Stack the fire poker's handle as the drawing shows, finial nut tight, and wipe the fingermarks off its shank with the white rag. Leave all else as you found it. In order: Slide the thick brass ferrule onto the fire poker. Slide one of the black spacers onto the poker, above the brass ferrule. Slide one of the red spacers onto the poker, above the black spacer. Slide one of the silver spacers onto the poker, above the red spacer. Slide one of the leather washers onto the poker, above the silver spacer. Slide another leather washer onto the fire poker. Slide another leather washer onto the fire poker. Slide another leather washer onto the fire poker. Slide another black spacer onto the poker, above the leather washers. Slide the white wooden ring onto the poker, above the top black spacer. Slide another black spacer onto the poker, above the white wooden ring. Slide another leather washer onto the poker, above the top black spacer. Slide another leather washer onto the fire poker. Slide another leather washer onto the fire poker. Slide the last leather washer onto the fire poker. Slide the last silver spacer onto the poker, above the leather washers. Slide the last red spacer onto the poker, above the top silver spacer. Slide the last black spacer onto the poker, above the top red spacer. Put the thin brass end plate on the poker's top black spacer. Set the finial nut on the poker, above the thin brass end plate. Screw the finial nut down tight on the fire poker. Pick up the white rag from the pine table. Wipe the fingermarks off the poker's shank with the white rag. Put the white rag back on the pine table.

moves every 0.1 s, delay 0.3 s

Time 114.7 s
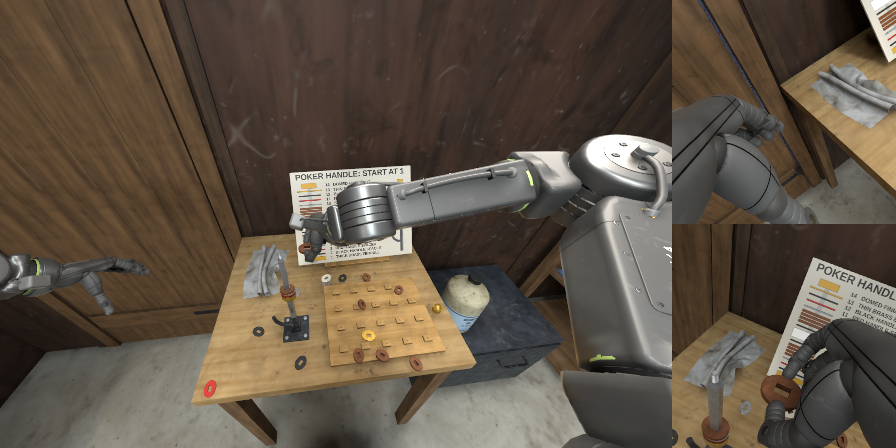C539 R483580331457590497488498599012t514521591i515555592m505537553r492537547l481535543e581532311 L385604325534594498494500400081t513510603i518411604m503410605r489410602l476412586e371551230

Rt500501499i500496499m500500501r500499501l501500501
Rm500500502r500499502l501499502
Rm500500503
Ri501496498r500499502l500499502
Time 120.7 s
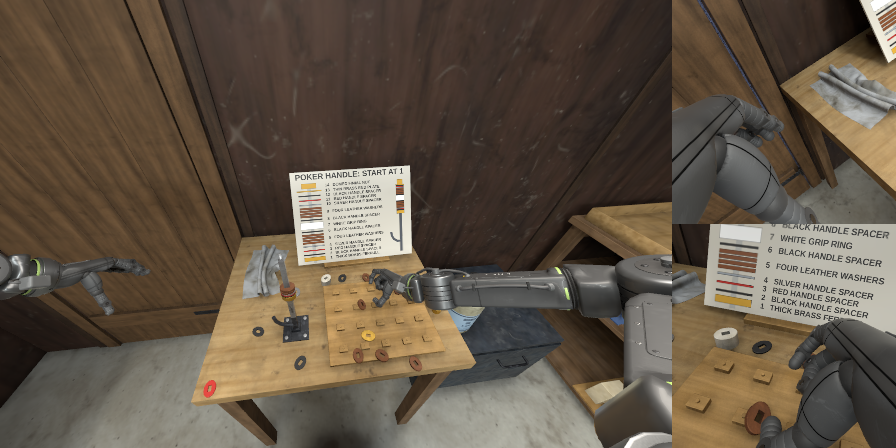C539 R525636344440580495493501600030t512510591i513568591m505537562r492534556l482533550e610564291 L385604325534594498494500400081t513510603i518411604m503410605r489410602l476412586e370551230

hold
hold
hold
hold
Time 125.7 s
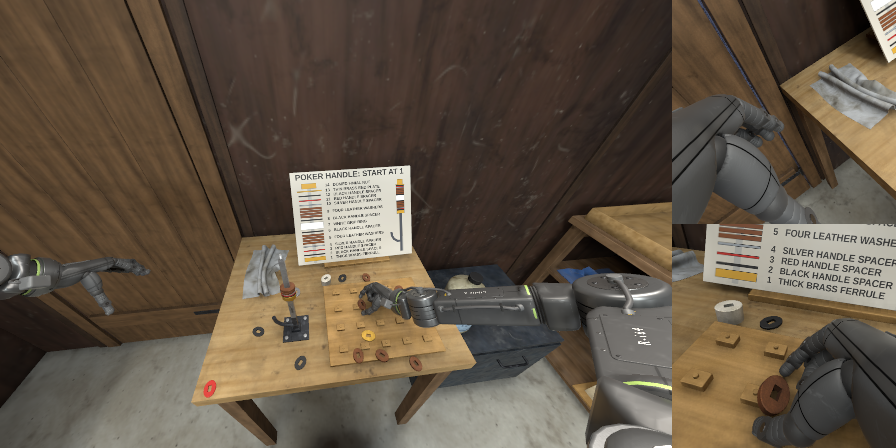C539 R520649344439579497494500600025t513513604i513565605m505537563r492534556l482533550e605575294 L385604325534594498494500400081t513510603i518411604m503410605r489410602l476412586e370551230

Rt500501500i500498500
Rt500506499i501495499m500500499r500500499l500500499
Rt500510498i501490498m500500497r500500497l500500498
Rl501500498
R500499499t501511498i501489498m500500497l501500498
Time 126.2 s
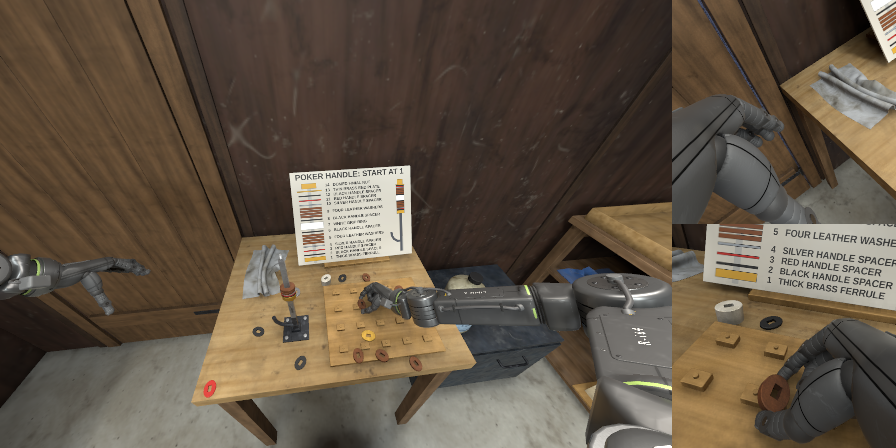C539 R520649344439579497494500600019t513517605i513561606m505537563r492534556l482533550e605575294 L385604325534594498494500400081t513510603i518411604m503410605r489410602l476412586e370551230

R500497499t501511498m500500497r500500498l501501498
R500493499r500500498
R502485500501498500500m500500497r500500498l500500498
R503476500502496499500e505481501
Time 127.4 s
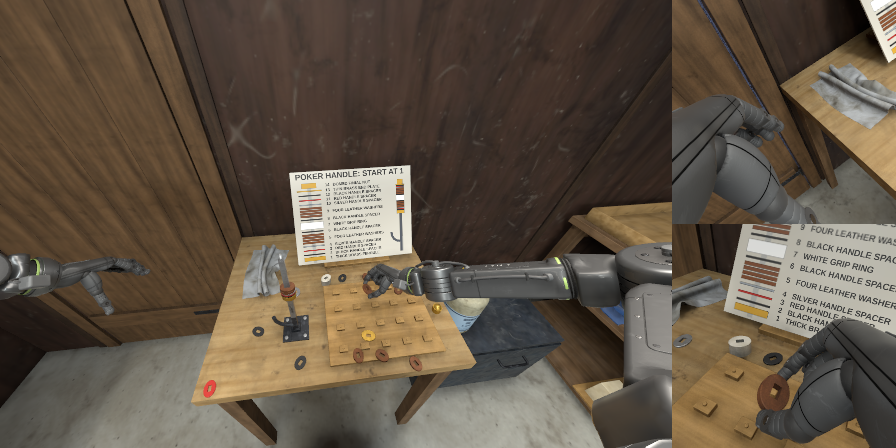C539 R523629345443582491477495597018t513518605i513559605m505537554r492533549l482534544e609557293 L385604325534594498494500400081t513510603i518411604m503410605r489410602l476412586e370551230

R507474503503492498500r499501499l500501499e503486493
R506472502503491498500e507495490
R507460502504486498500e514510483
R510446502505481497500e517518480
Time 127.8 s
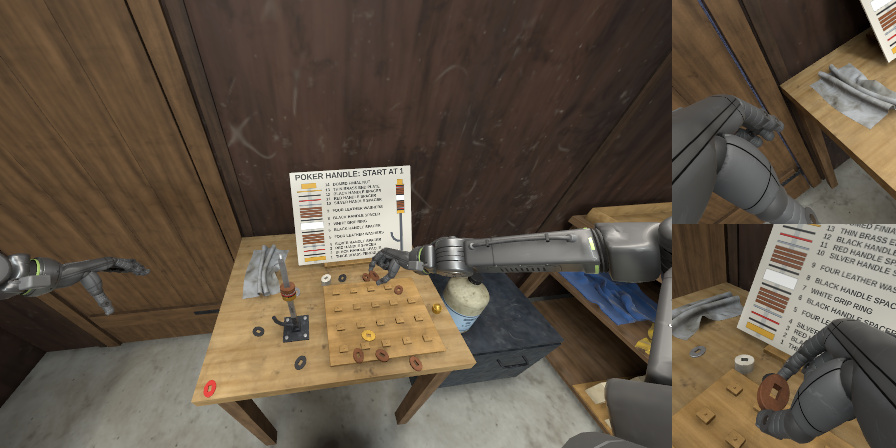C539 R526617346447584487464492593018t513518605i513559605m505538552r492534548l482534543e610544291 L385604325534594498494500400081t513510603i518411604m503410605r489410602l476412586e370551230

R514435502506477497500
R515430502507476497500
R513431502507475497500
R507435502507475496500
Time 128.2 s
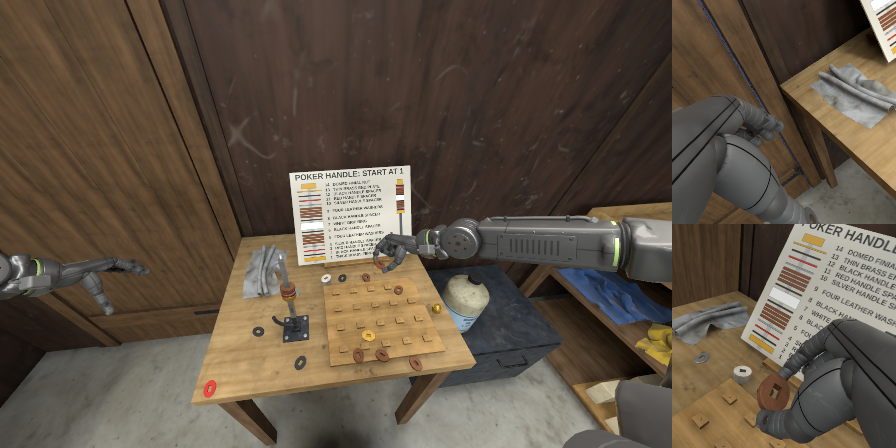C539 R529606347452586484453490587018t513518605i513559605m505538552r491535547l482535543e613545287 L385604325534594498494500400081t513510603i518411604m503410605r489410602l476412586e370551230

R494446500507476496500
R479458498507476496500e480481523
R461474495507476496500e472478530
R446486493507476495500
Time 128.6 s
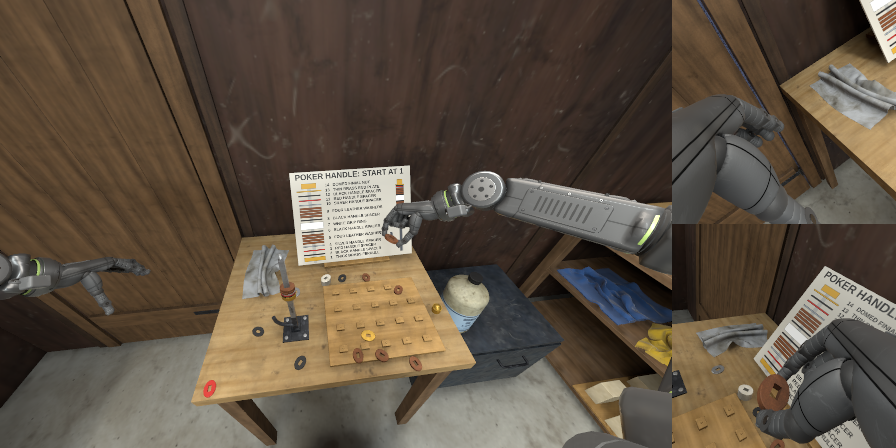C539 R533584348460589479431486571018t513518605i513559605m505538552r491535547l482535543e615545284 L385604325534594498494500400081t513510603i518411604m503410605r489410602l476412586e370551230

R435496490507477495500
R430500489507477496500
R429502488507477496500e447487539
R429502489508477496500e442488537
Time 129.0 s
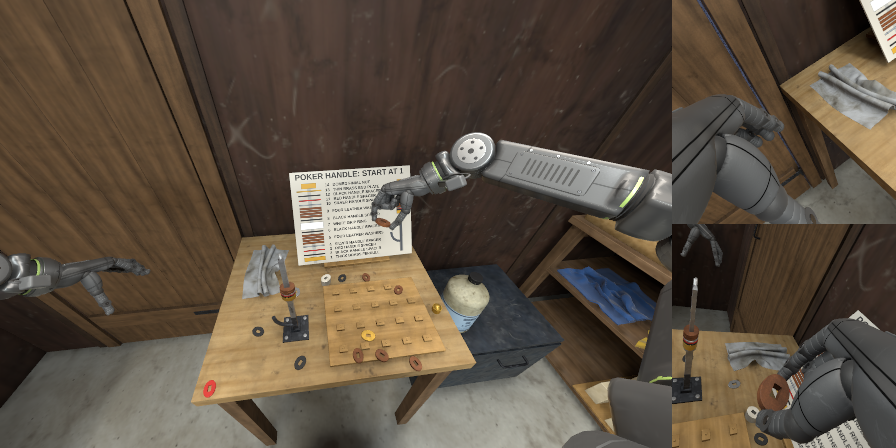C539 R524574348471593477414485549018t513518605i513559605m505538552r491535547l482535543e607539293 L385604325534594498494500400081t513510603i518411604m503410605r489410602l476412586e370551230

R428502488508477496500e438490534
R429502488508477496500e435495531
R432502486507478496500e435497526
R439502485506480497500e439498520
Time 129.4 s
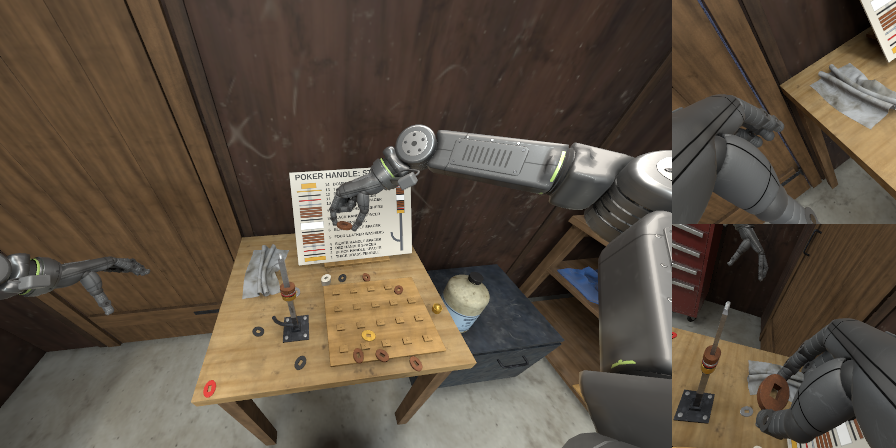C539 R502574345482596478404488524018t513518605i513559605m505538552r491535547l482535543e591534305 L385604325534594498494500400081t513510603i518411604m503410605r489410602l476412586e370551229

R452503482505484498500
R466503480504488499500
R481502482
R492501486
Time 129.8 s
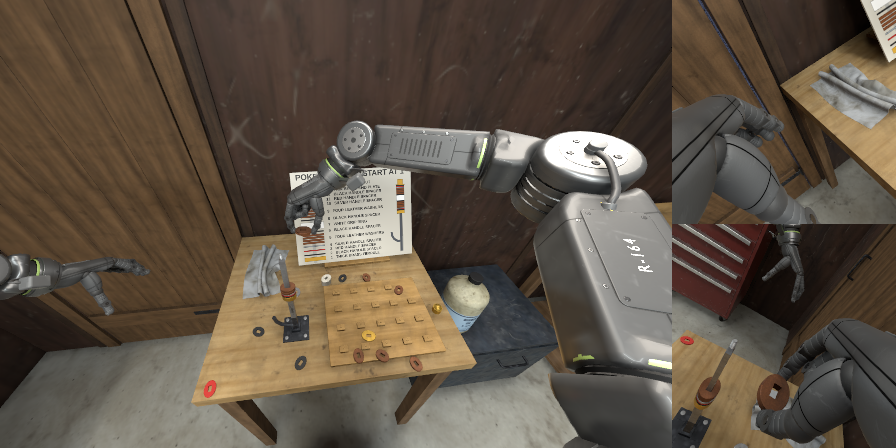C539 R480575341492598482400492499018t513518605i513559605m505538552r491535547l482535543e571533314 L385604325534594498494500400081t513510603i518411604m503410605r489410602l476412586e371551229

R498501491501499500500
R501500495
hold
hold
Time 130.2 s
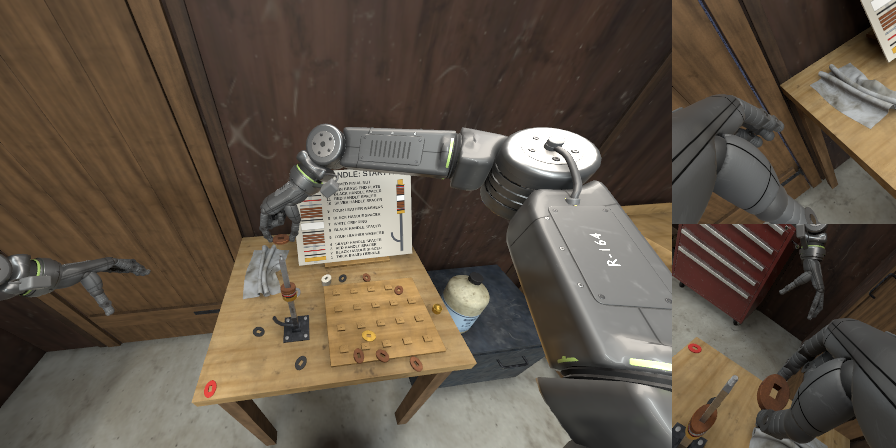C539 R471576336495599485401493488018t513518605i513559605m505538552r491535547l482535543e564532316 L386604325534594498494500400081t513510603i518411604m503410605r489410602l476412586e371551229

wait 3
R502499499
hold
hold
R502500498
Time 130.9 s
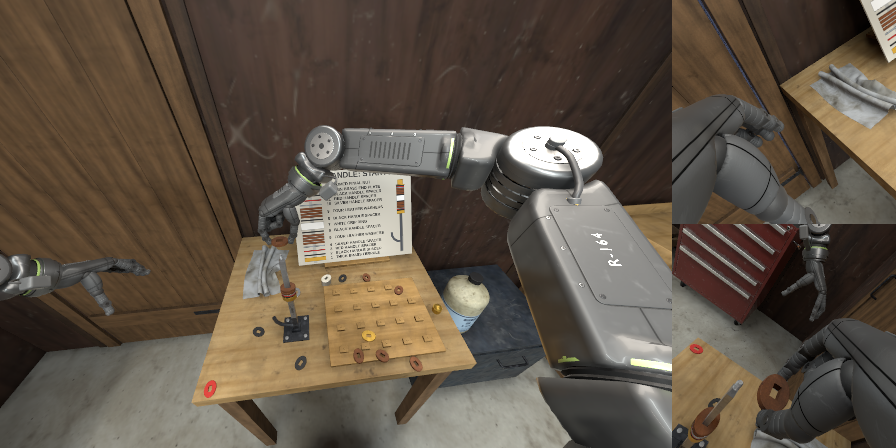C539 R471576335495599485401493488018t513518605i513559605m505538552r491535547l482535543e564532316 L386604325534594498494500400081t513510603i518411604m503410605r489410602l476412586e371551229

R502500497
R503500495
R503500491500501500500
R504500487
R504501484
R504501484500501500500
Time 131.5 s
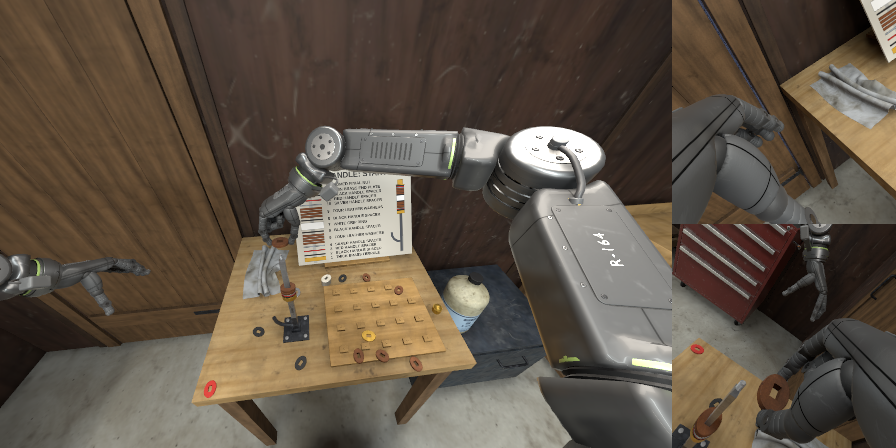C539 R472576334495599485401493488018t513518605i513559605m505538552r491535547l482535543e564532316 L386604325534594498494500400081t513510603i518411604m503410605r489410602l476412586e371551229

R503503487
R503504491
R502507494e500499499
R502509497
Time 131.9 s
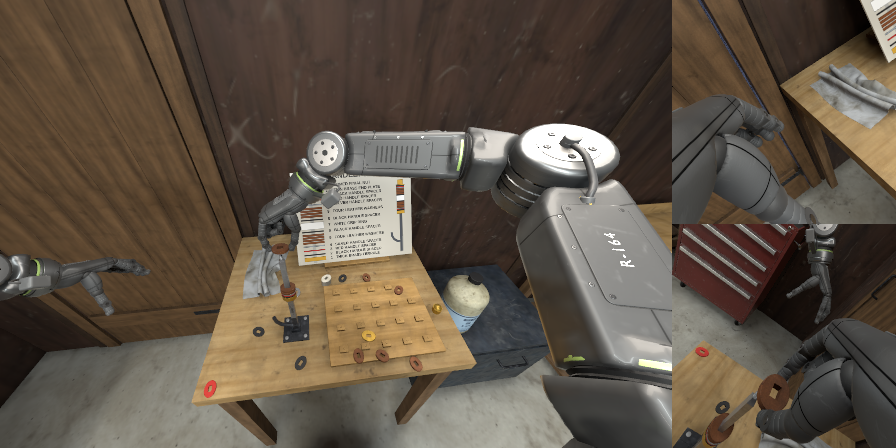C539 R472577330495599485401493489018t513518605i513559605m505538552r491535547l482535543e567531315 L385604325534594498494500400081t513510603i518411604m503410605r489410602l476412586e371551230

R501511498
R501512499
R501514499499500500500
R501515499498500500500
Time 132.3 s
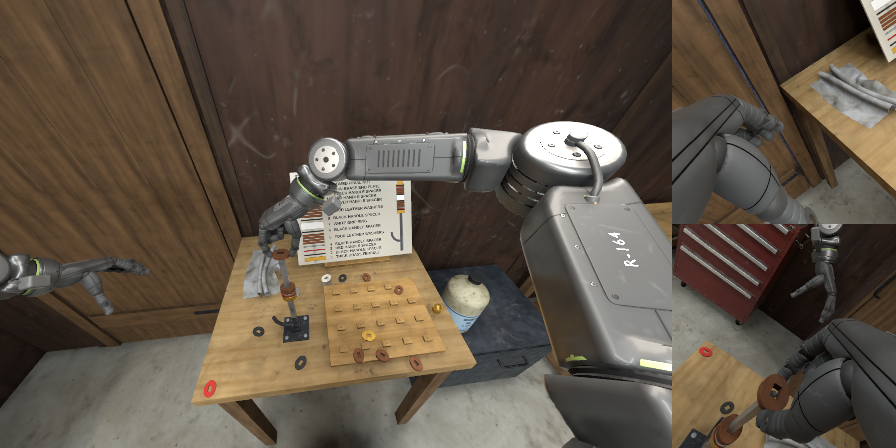C539 R473579328495599485401493489018t513518605i513559605m505538552r491535547l482535543e567530315 L385604325534594498494500400081t513510603i518411604m503410605r489410602l476412586e371551229

R501516500495500499500
R501517500491500499500
R501519501487499499500
R501520501485499499500
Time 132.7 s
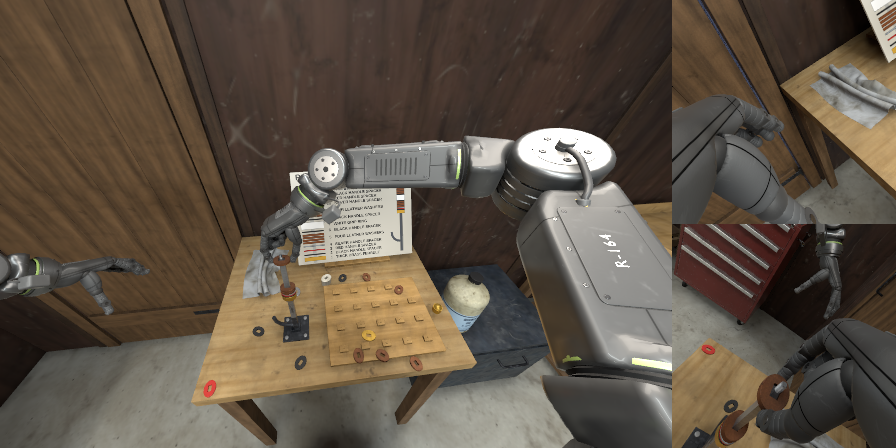C539 R472583328495599484401493490018t513518605i513559605m505538552r491535547l482535543e567532315 L385604325534594498494500400081t513510603i518411604m503410605r489410602l476412586e371551229

R501523502485499498500
R501525501486499498500
R501529500489499499500
R501530500492500499500t502511498r500501499
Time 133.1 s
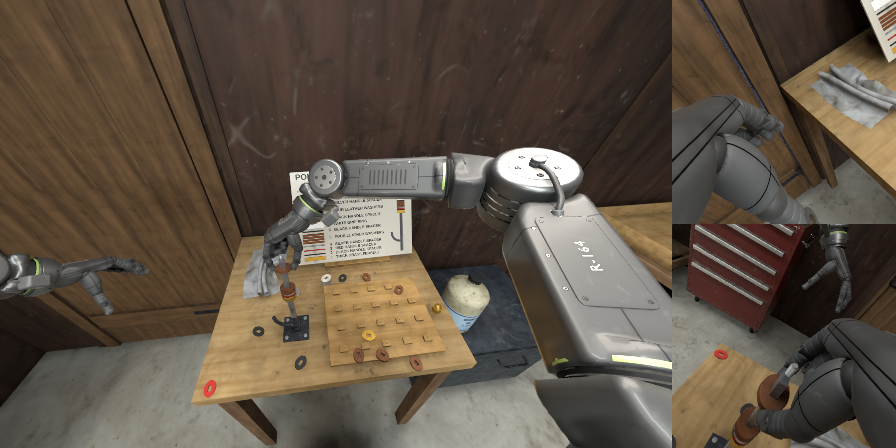C539 R472590328497595470401493490018t513518605i513559605m505538552r491535547l482535543e565539318 L385604325534594498494500400081t513510603i518411604m503410605r489410602l476412586e371551229

R501528499495500500500
R501523499
R501516499
R501509499
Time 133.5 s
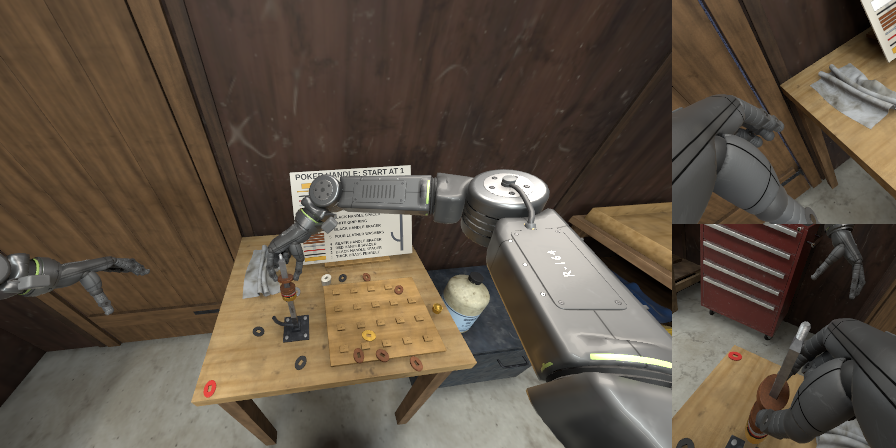C539 R472598328499591459401494490018t513518605i513559605m505538552r491536547l482535543e562547319 L386604325534594498494500400081t513510603i518411604m503410605r489410602l476412586e371551229

hold
hold
hold
R502501500t500508498i501492498
